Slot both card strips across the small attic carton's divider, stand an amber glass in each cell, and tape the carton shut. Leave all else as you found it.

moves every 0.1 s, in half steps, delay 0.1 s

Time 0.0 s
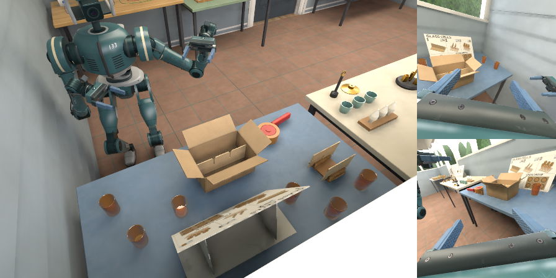C548 R388675468595522478479496402110e307726508 L478637491472520406404501529110e474695565

hold
R500496500 L500496500
R500482500e500482500 L500482500e500482500
R500466500e500464500 L500466500e500466500
R500452500e502454498 L500452500e502452500
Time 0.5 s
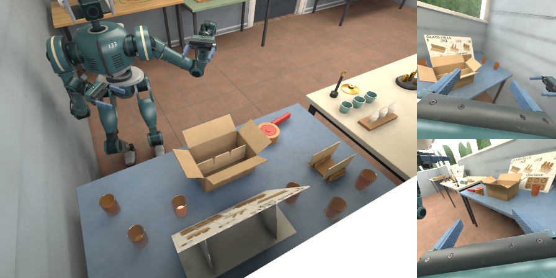C548 R388672467595522478479496402110e307724507 L478634491472520406404501529110e475694565

R500448500e505454493 L500448500e504450501
R500450500e505454495 L500450500e504450501
R500456500e502458500 L500456500e500456500
R500458500e500458500 L500458500e500458500
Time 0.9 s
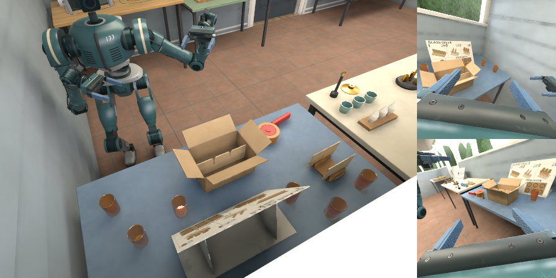C548 R388661468595522478479496402110e308715506 L478624491472520406404501529110e475683565

R500460500e498458500 L500458500e500460500
R500464500e495460505 L500464500e498464498
R500476500e492468512 L500476500e492474500
hold
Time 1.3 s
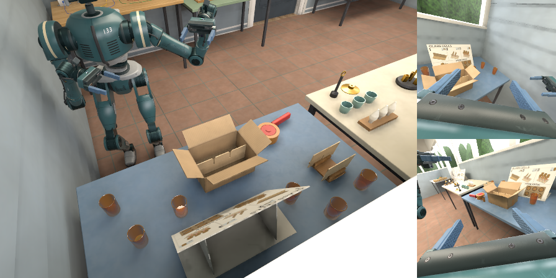C548 R388653467595522478479496402110e308706507 L478615491472520406404501529110e475675565

hold
hold
hold
hold
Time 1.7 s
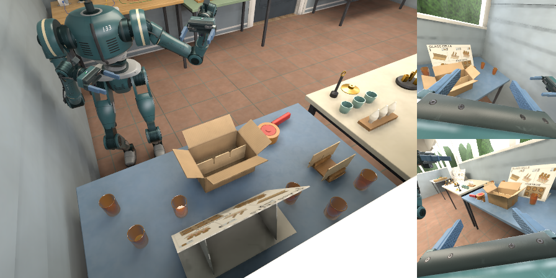C548 R388653467595523478479496402110e307704508 L478615491472520406404501529110e474673565

L489498486503506495460
L477498470506512489460
L467496452508516480460
L461498443511520475460
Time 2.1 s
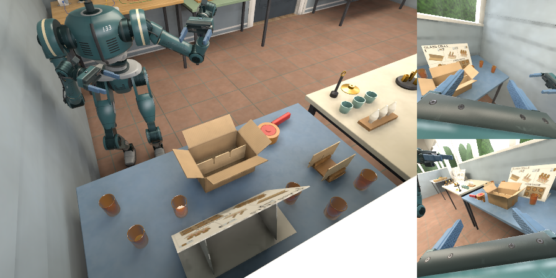C548 R388653467595522478479496402110e307704508 L475615487468525409406506535092e476671565

L463506444514520472460
L471514449516518472460
L480522453516516472460
L489528459518514471500e520422506
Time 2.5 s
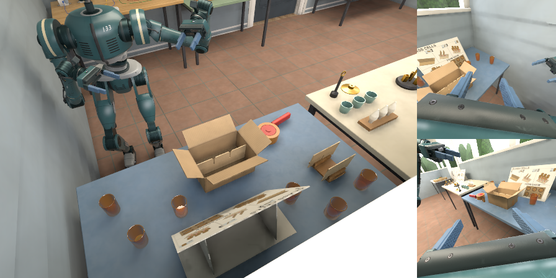C548 R388653467595522478479496402110e307704508 L468617475463542417415519548056e482656566

L506534470520510471500e515428501
L522536481522506471500
L535540490522502471500
L542538497524502470500
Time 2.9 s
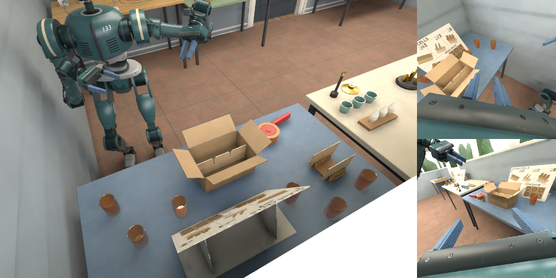C548 R388653468595522478479496402110e307704508 L471624470469561427423528557030e486642566

L546538504524502470500
L549534510525500472500
L553530517527500472500
L556526523527500472500
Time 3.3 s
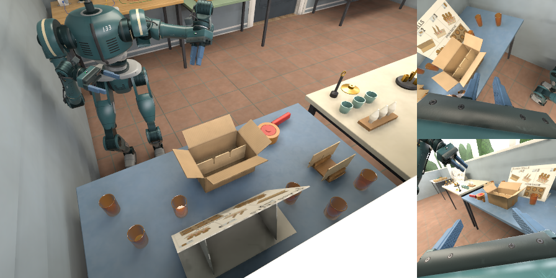C548 R388653468595522478479496402110e307704508 L481632471483578440430533563030e486640560

L562524530527500472500
L568520539527500474500
L574518549527498474500e503480512
L580518558527498476500e503478524
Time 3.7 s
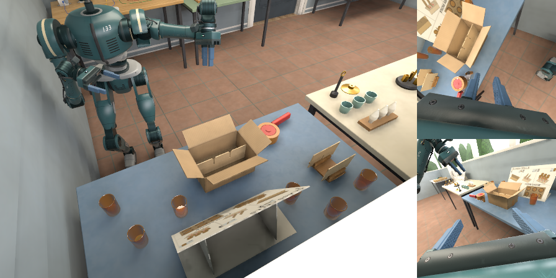C548 R388653467595522478479496402110e307704508 L493637476498589455436534569030e486638556

L584516568526496476500
L586516574524496480500
L579524579518492488500
L571534581511490496500
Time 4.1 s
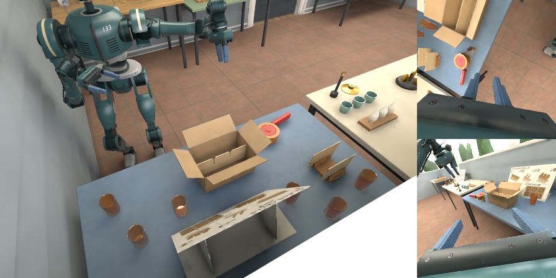C548 R388653467595522478479496402110e307704508 L512641492515595474440530574030e486634562

L559544581507486503500
L550550581502482508500
L536558580497478515500
L523564579492476520500
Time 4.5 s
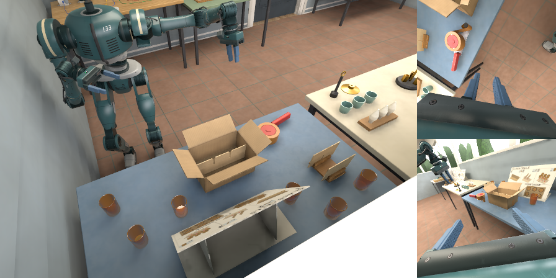C548 R388653467595522478479496402110e307704508 L525651510515597479431525568030e485628579

L512570575489476525500
L503576571487476525500
L496582564487476525500
L488586558487478527500
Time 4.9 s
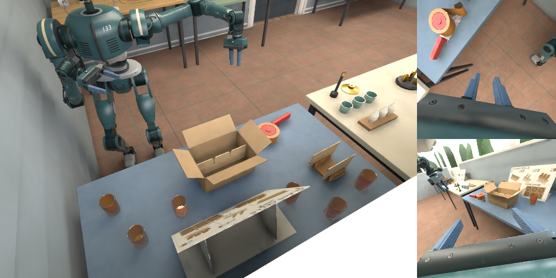C548 R388653467595522478479496402110e307704508 L527667525502596473416516552030e478618595

L474590540486484530500
L461590519486492530500
L458568478491502523500
L465540444495508513500
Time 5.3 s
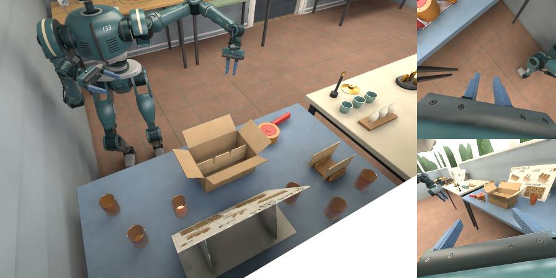C548 R388653468595522478479496402110e307704508 L521685532485592463409503542030e475618601

L476516438499510506500
L487504450500510500500
L494498473
L500498490
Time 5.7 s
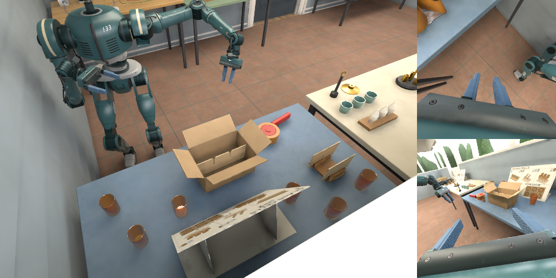C548 R388653467595522478479496402110e307704508 L517689520480591463413500549030e479622595

hold
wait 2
B500501499
B501503498
B501506497
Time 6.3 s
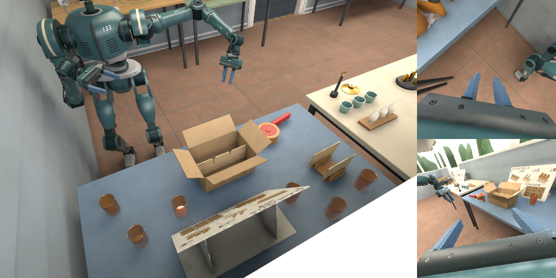C548 R388653467595522478479496402110e307704508 L517688520480591463413500549030e479622594

B501509496
B502511494
B503513493
B503515492
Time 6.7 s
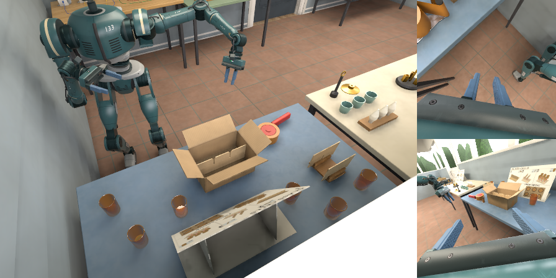C548 R391652467595522477477496403110e310704509 L520688518479591463413500550030e483622593

B503518491
B503520489
B504522488
B504524487
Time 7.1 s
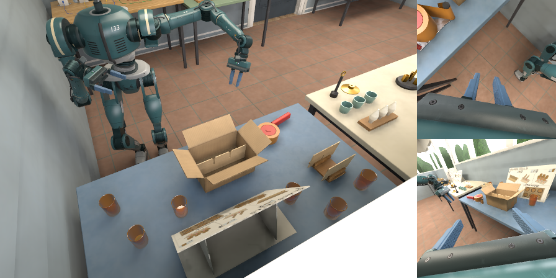C548 R396653467594522474474496403110e316704510 L527688513478591464415500552030e491622590

B505526486
B505528485
B506530484
B506532483
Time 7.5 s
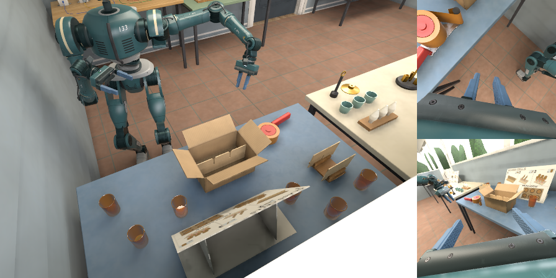C548 R403653465593522470470496405110e325704512 L536688506477591465417500556030e503622585

B506533482
B506534482
B506536481
B507537480
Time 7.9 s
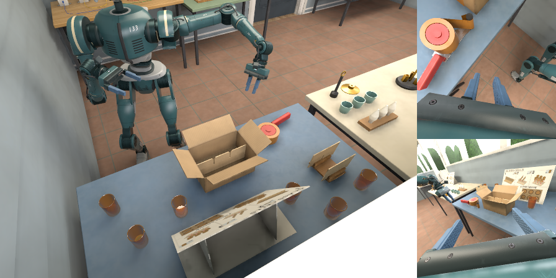C548 R413653463591522465465496406110e336704514 L547688497475591466420500560030e518622577

B507538479
B508539479
B508539479
B508540479
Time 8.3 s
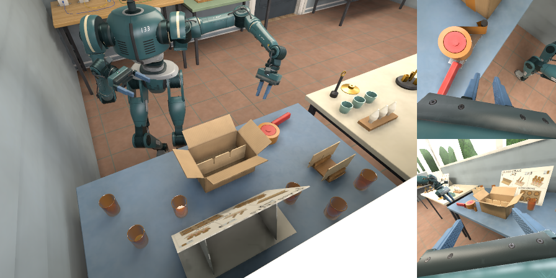C548 R423653460589522460460496409110e350704516 L560688486473591468424500565030e536622568

B507541478
B507541478
B508541478
B508541478
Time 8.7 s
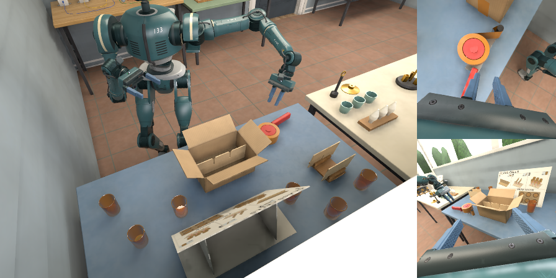C548 R434653457586522454454496411110e365704517 L572688473471591470428500570030e553622556

B508541478
B507541478
B508540478
B508540479
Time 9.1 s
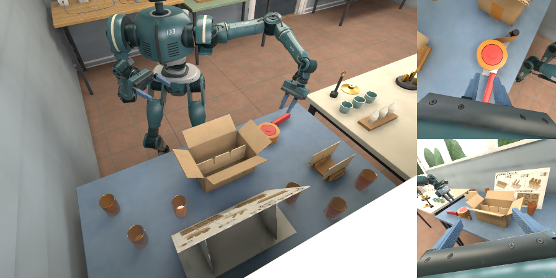C548 R445653452583522449448496415110e379704516 L583688460469591472433500574030e570622544

B507539479
B507538480
B507537480
B507536481
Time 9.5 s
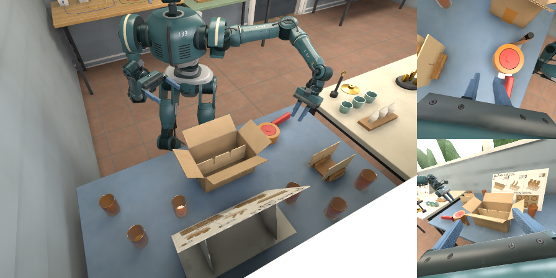C548 R455652447579522444443496418110e393704515 L593688446467591473438500578030e585622531

B506535481
B506534482
B506532483
B506530484
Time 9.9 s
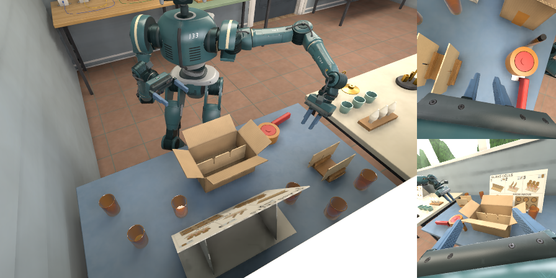C548 R463653442576522439439496421110e406704514 L602688434466591475442500582030e599622518

B505528484
B505527485
B504525487
B504523488
